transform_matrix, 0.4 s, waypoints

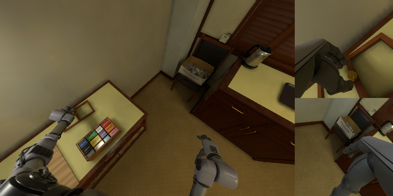R 350 -270 1103, 0 0 -100, 100 0 0, 96, tips 15 -12 123, 26 105 124, 5 106 125, -16 106 122, -40 102 103. L 279 763 925, 0 0 -100, -48 -88 0, 38, tips 15 -20 124, 23 -74 125, 5 -73 125, -11 -40 66, -27 -38 60. Base. Camera 221 22 1783, 44 16 -88, 34 -94 0
right matrix: 0.000 1.000 -0.001 0.350 1.000 0.000 0.001 -0.270 0.001 -0.001 -1.000 1.103; gripper: 0.096; thumb: 0.015 -0.012 0.123; index: 0.026 0.105 0.124; middle: 0.005 0.106 0.125; ring: -0.016 0.106 0.122; little: -0.040 0.102 0.103
left matrix: 0.876 -0.482 0.005 0.279 -0.482 -0.876 -0.005 0.763 0.006 0.002 -1.000 0.925; gripper: 0.038; thumb: 0.015 -0.020 0.124; index: 0.023 -0.074 0.125; middle: 0.005 -0.073 0.125; ring: -0.011 -0.040 0.066; little: -0.027 -0.038 0.060
base: 0.000 0.000 0.000

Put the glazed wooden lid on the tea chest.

right matrix: 0.000 1.000 0.000 0.350 1.000 0.000 0.000 -0.270 0.000 0.000 -1.000 1.104
left matrix: 0.876 -0.482 0.004 0.279 -0.482 -0.876 -0.005 0.766 0.006 0.002 -1.000 0.905; thumb: 0.015 -0.021 0.124; index: 0.023 -0.073 0.125; middle: 0.005 -0.072 0.125; ring: -0.012 -0.040 0.065
